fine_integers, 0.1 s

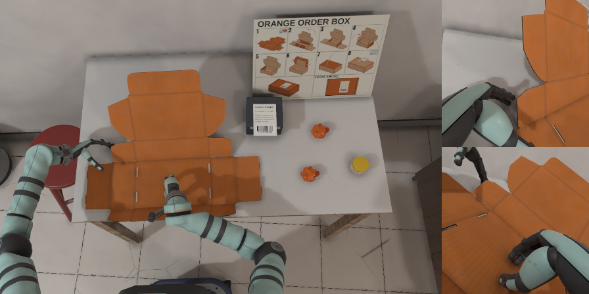R 485 -2 17, 9 18 -98, 99 6 10, 25, tips 13 20 105, 18 58 106, 4 58 105. L 598 206 48, -35 -79 -50, -92 18 35, 81, tips 13 10 103, 18 -89 104, 3 -90 105. Base. Camera 150 -192 1326, 34 1 -94, -3 -100 -3
48502,-195,1744,-21018,-22433,-2990,2468,1276,2049,10469,1815,5750,10563,364,5804,10545,59815,20569,4753,15063,-15044,4478,8060,1267,1049,10307,1778,-8940,10410,315,-8954,10547,0,0,0

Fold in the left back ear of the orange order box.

48470,-283,1099,-21038,-22442,-3036,3006,1175,1549,10569,1814,5716,10519,306,5774,10520,58396,18573,5647,15256,-15151,4738,8060,1274,1042,10333,1769,-8860,10436,310,-8975,10543,2,-4,0
